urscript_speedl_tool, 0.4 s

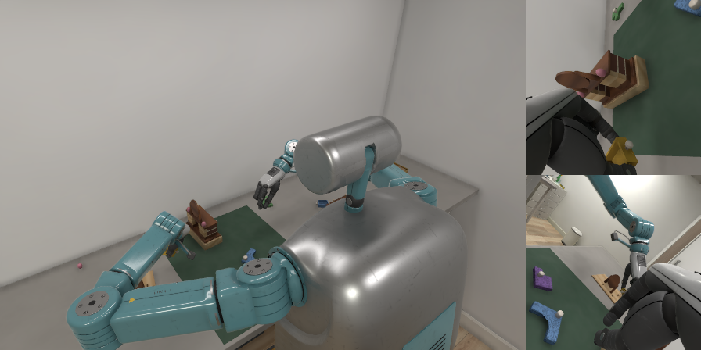R 5 692 953, -26 93 -27, -66 -37 -66, 1, tips 15 35 125, 16 58 125, 6 44 74. L -274 747 797, -39 91 11, -26 1 -97, 18, tips 15 -24 125, 15 -68 126, 7 -45 63. Base. Camera 844, 0 51 86, 100 -1 0

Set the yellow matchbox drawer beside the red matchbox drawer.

speedl(in_tool([0.000, 0.000, 0.000, 0.00, 0.00, 0.00]), a=5) # right
rq_move(252) # right
set_thumb([0.000, 0.000, 0.000]) # right
set_index([0.000, 0.000, 0.000]) # right
set_middle([0.000, 0.000, 0.000]) # right
speedl(in_tool([0.129, -0.146, -0.138, 0.16, 0.00, 0.35]), a=5) # left
rq_move(248) # left
set_thumb([0.000, 0.000, 0.000]) # left
set_index([0.000, 0.000, 0.000]) # left
set_middle([0.000, 0.000, 0.000]) # left
set_base([0.000, 0.000, 0.000])
